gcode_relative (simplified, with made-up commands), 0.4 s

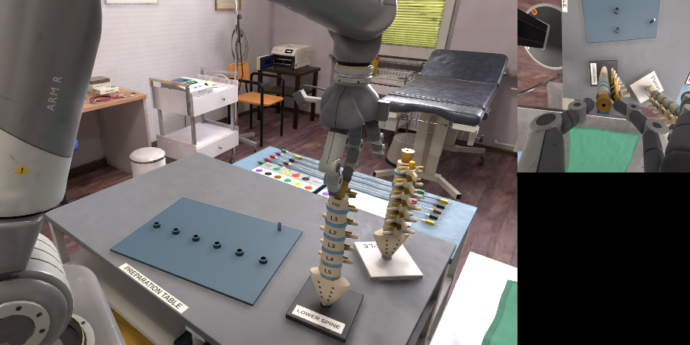R 584 -3 1106, 0 0 -100, 93 37 0, 33, tips 0 -29 175, 30 125 157, 0 27 178, -30 124 157. Base. Camera 111 -409 1405, 52 74 -43, 82 -57 1

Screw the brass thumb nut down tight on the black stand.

G91 G1 X-0.1 Y0.0 Z-0.3 A0.5 B-0.4 C42.4 S32.9
M100 (ring) 0.0 -1.4 0.5
